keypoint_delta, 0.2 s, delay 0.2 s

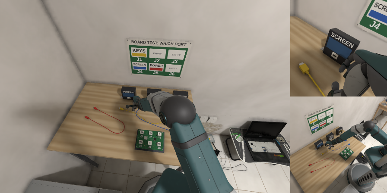R -91 743 515, -33 94 2, -2 -3 100, 17, tips 17 24 106, 17 69 108, 6 43 74. Base. Head 38 51. Camera 783, 0 77 63, 100 0 0

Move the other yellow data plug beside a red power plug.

R471502495484494493486496502t500500500i500501500m500500500 B500500500
